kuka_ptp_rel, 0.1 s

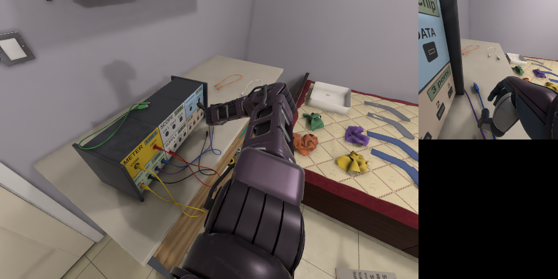R joints 5 90 -42 78 36 -47 152, 350 -686 840, 50 -21 -84, -39 -92 0, 9, tips 15 24 90, 14 55 92, 5 37 63, -8 34 55, -18 33 50. Torso joints 645. Base. Head -65 44. Camera 85 -79 1369, 30 -64 -70, -91 -42 0

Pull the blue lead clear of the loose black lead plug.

PTP_REL {A1 0.01, A2 -0.04, A3 0.02, A4 -0.05, A5 0.01, A6 0.01, A7 -0.06}
GRIP(9.3)
